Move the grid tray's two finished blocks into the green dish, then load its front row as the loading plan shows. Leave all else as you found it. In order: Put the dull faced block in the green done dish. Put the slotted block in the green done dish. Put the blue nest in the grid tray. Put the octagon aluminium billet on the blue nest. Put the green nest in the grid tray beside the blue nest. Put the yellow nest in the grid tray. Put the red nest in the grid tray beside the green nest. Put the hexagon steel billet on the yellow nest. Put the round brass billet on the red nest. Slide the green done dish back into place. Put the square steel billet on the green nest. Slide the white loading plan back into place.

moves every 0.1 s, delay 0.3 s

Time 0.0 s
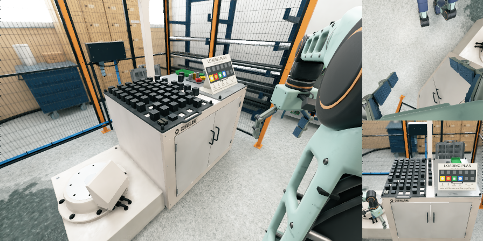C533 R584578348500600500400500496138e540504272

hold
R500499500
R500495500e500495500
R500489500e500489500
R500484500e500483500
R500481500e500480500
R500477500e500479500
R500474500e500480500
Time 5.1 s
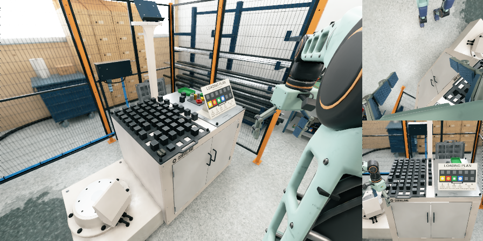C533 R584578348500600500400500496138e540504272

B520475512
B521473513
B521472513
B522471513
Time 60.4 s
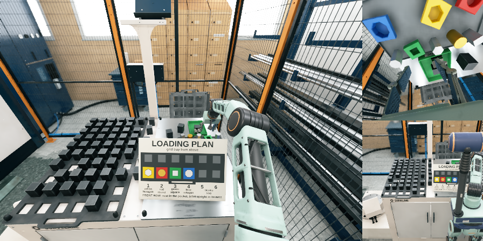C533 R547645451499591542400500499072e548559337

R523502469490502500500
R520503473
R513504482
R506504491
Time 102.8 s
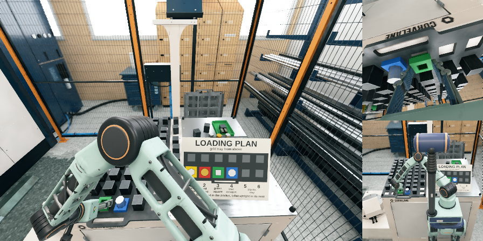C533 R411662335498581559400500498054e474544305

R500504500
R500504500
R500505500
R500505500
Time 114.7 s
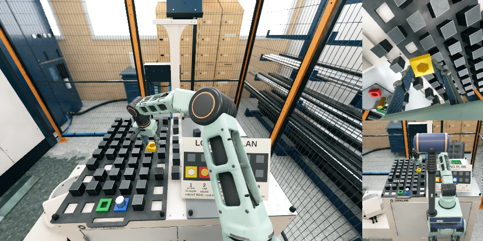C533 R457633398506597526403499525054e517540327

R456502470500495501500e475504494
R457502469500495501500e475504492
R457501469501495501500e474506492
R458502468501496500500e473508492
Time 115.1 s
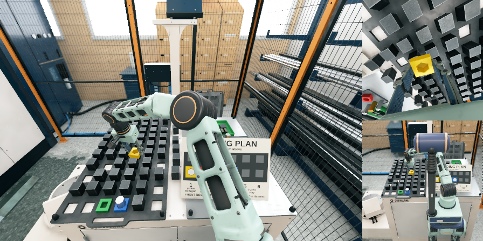C533 R437633386505596526402500518054e506542325

R458504467500496500500
R458505467500496501500
R459506468500496501500
R459507468500496500500
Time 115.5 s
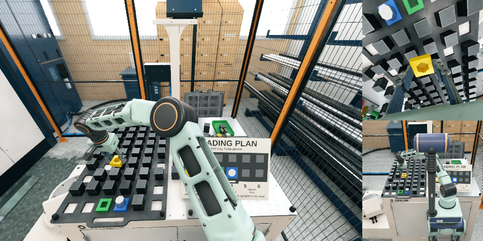C533 R418634372503596527401500511054e494544321

R458509468500496500500
R459512467501496500500
R460515469501497501500
R461519470500497501500e469528483
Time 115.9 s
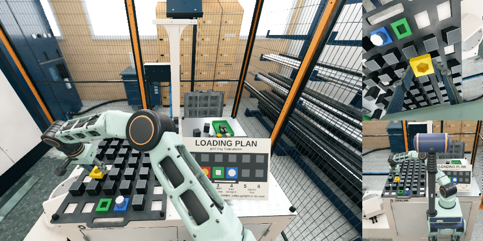C533 R399637358501596527400499505054e480549316

R465526473500497501500e470532484
R469532476500497501500e473533483
R477534483e478529485
R486534489e486525491
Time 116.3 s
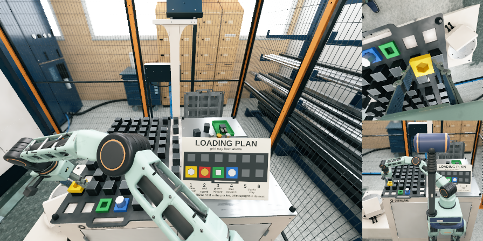C533 R381643345500596527400500500054e466560308

R494525496e493516497
R498515499e497508500
R500506500e499503501
Re500500501
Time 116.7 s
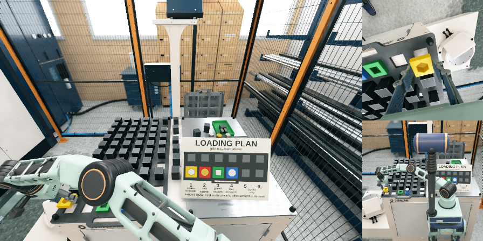C533 R371658337499596527400500498054e456574301

hold
hold
hold
R501500498500501499500
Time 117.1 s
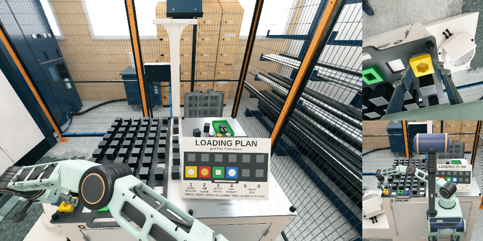C533 R370662336498596527400499498054e456576301

R502500497499501499500
R502502498
R501503500
R500504500
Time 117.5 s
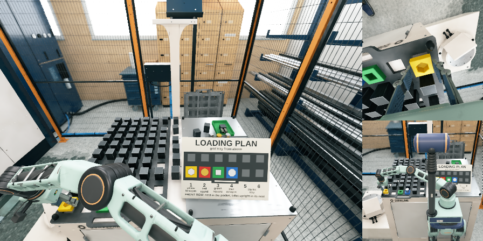C533 R370662336499596526400499498054e455576301

R500505500
R500505500
R500505500
R500504500
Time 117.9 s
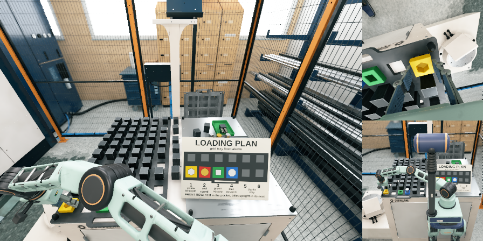C533 R371664335499597526400500499054e455577301

R501504500
R501505500
R500505500
hold
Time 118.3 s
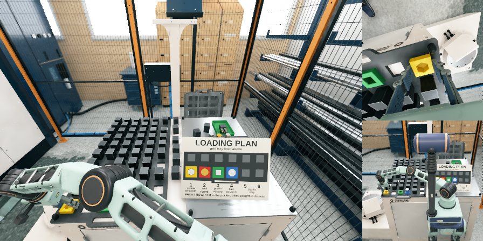C533 R371666335499597526400500498054e455578301

hold
R499501500500500500500
hold
hold
hold
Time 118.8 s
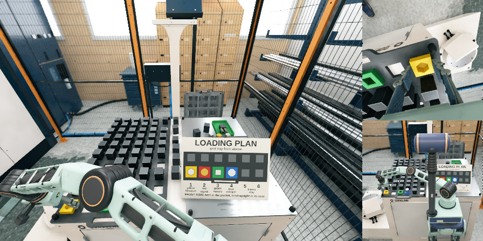C533 R370666336499597526400499498054e455578301

R500500500
hold
hold
hold
R500500500500500500511
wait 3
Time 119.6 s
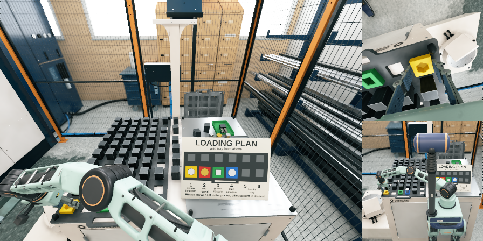C533 R370666335499597526400499498054e455578301

hold
R500497500
R502492501
R505482503
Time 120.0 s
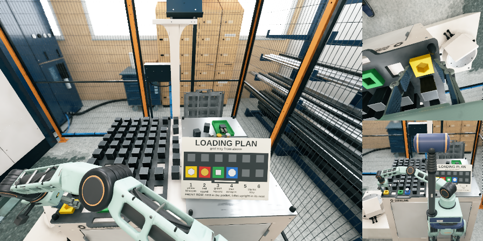C533 R370666335499597526400499498065e455578301

R511473507
R522472514499501499500
R534476522499502499507
R540481527499502500500
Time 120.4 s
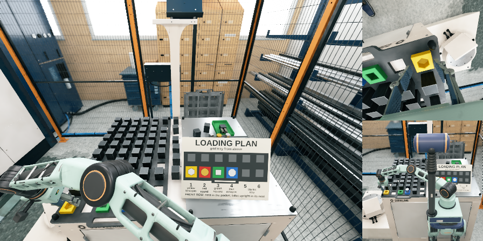C533 R372661336499597526400499498065e456574302

R543484528499503500500e537471525
R545488528499503500500
R545491529499504500500
R545492530499504499500
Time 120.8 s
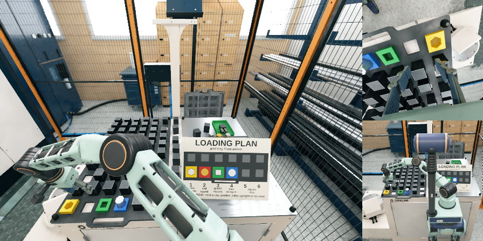C533 R387651346499597526400499501072e468560310

R544493529498504499500
R545494530498504500500
R546495530499505500500e533489512
R545496529499505500500e532492511
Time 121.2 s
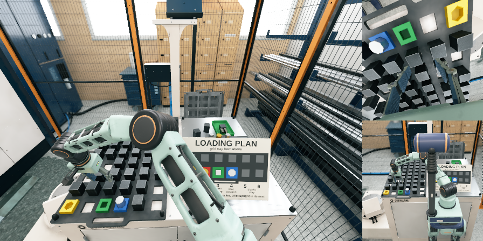C533 R407647359500597525400499506072e484549318

R544496529499505500500e530493509
R545497529499505499500e528494508
R546497530499505499500
R545497529499505500500
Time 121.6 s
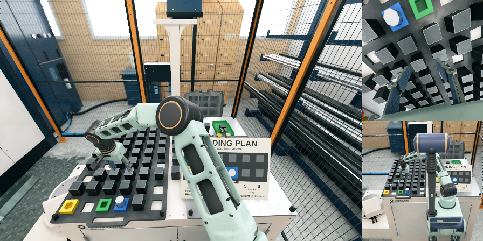C533 R427645372501597523401498514072e499543323

R546497529499506500500
R546497528499505500500
R546497528499505500500e528501506
R546498527499505500500
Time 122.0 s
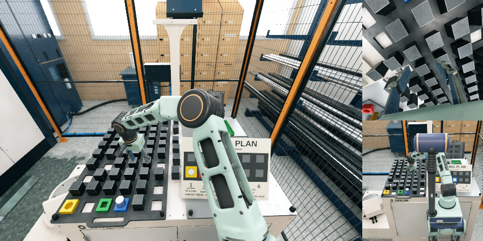C533 R447643384503598521402498521072e512540326

R547498527499505500500
R548498526499506500500
R548498525499506500500
R549498525499505500500e524506504
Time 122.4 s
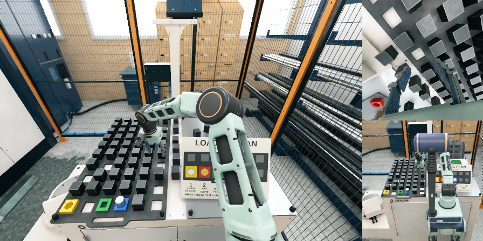C533 R468642396504598519404499529072e523540328

R548499523499505500500e525508504
R549499523499505500500
R549499522499504500500
R551500520500504500500
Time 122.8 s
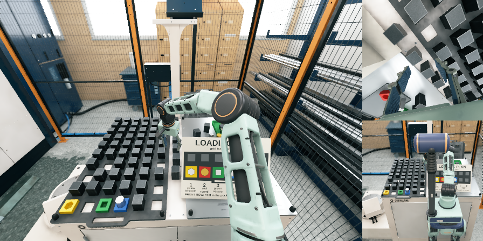C533 R490641407505598517407499536072e534541329

R552500519500505500500
R551499517499504500500e521510502
R552501516499504500500e522512502
R552502515500504500500e521512502
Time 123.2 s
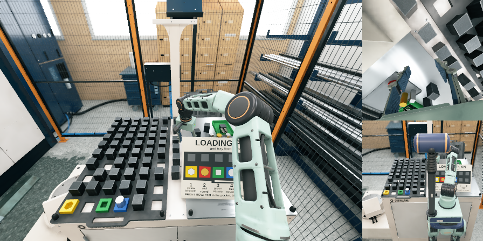C533 R512641416506599516410499543072e544545330

R552503514500503500500
R552504514500503499500
R550507513
R542509511500501500500
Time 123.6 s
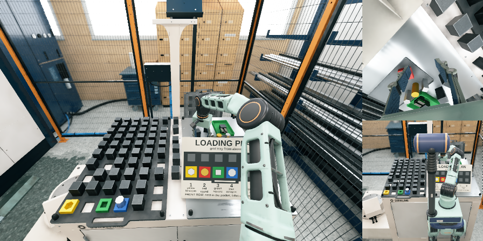C533 R535641423506599514412499548072e553550331

R533511509500501500500
R518511506
R508509503
R502504501
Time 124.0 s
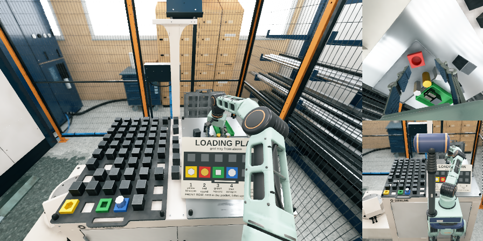C533 R555644428506599513413499550072e559557333

hold
R500500500
hold
R500501499
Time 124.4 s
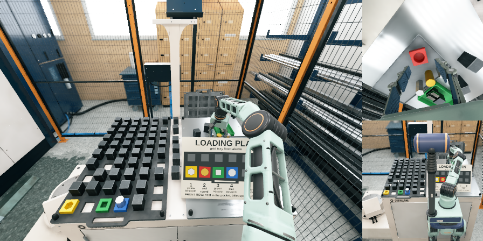C533 R558648429507599513414499550072e560561334

R502503496
R504507494499501500500
R503515495
R501522498e505510502
R500525499e504512503
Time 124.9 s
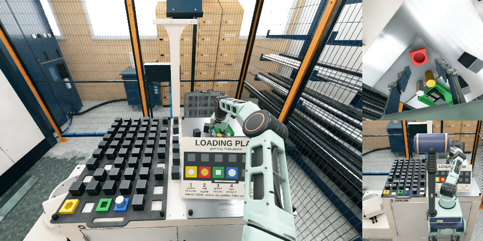C533 R559648428507599513414499550072e561560333

R500524499e501511504
R499519500e501510504
R499513500
hold
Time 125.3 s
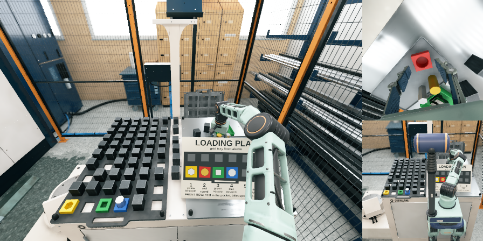C533 R560657427507599512414500551072e563564334

R501501500
hold
R500500500500501500473
hold
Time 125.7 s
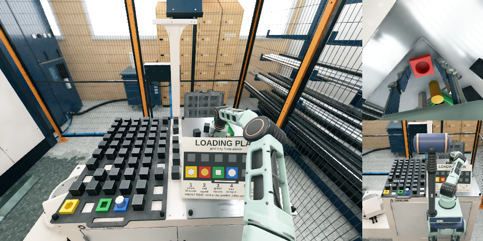C533 R560663427507599512414500551072e563567335

hold
hold
hold
hold
